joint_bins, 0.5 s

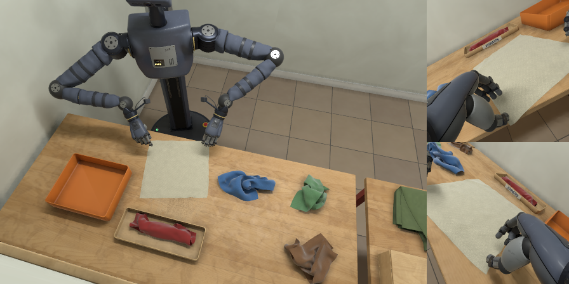R joints 55 60 -90 136 12 -56 87, 415 -121 56, 10 27 -96, 97 19 16, 22, tips 16 21 124, 15 73 125, 6 44 74, -10 40 66, -22 39 59. L joints 77 68 -109 127 28 -30 71, 441 166 58, 3 -28 -96, -91 39 -15, 37, tips 15 -21 125, 21 -72 125, 4 -72 125, -13 -72 122, -27 -75 109. Torso joints 682. Base. Camera 1193 130 1219, -53 5 -85, 11 99 -1

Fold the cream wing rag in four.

132 129 130 131 135 125 126 59 128 128 128 128 128 128 128 128 128 128 128 128 128 128 128 134 130 128 131 137 126 123 97 128 128 128 128 128 128 128 128 128 128 128 128 128 128 128 128 128 128 128
